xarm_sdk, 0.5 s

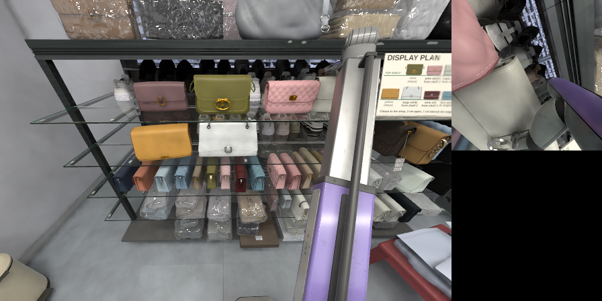R 736 -357 1226, 17 -51 -85, 96 -11 26, 57, tips 15 14 122, 21 88 123, 4 83 123, -12 84 119, -28 86 105. Base. Head -2 33. Camera 45 167 1347, 84 -3 -55, -3 -100 0
arm.set_servo_cartesian([736.1, -356.8, 1225.6, 162.9, 27.7, 75.1])
arm.set_gripper_position(517)
arm.move_thumb(15.1, 13.7, 122.0)
arm.move_index(21.1, 88.1, 122.8)
arm.move_middle(4.1, 82.7, 122.9)
arm.move_ring(-12.5, 83.7, 119.5)
arm.move_little(-27.7, 85.6, 105.3)
base.move(0.0, 0.0, 0.0)
head.move(-1.8, 33.2)

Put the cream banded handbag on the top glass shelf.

arm.set_servo_cartesian([729.2, -365.4, 1229.3, 163.2, 27.8, 77.7])
arm.set_gripper_position(322)
arm.move_thumb(18.7, 53.4, 108.4)
arm.move_index(20.2, 66.7, 123.1)
arm.move_middle(4.1, 68.0, 119.8)
arm.move_ring(-12.6, 75.2, 118.7)
arm.move_little(-27.8, 82.1, 106.2)
head.move(-1.8, 33.3)
